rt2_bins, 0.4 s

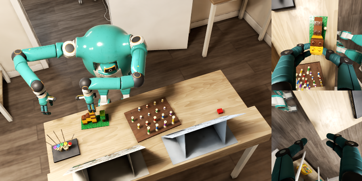R 431 -369 914, 1 -1 -100, 99 -15 1, 52, tips 0 -35 145, 12 34 146, -12 34 146. L 453 -77 937, 2 -2 -100, -99 -13 -2, 25, tips 0 20 143, 12 -22 145, -12 -22 145. Base. Camera 1427 280 2362, -61 -4 -79, 1 100 -6

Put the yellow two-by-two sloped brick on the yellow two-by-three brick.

0 128 128 128 128 128 128 149 128 128 128 128 128 128 128 128 128 128 128 120 128 128 128 234 128 128 128 128 128 128 128 128 128 128 128 128
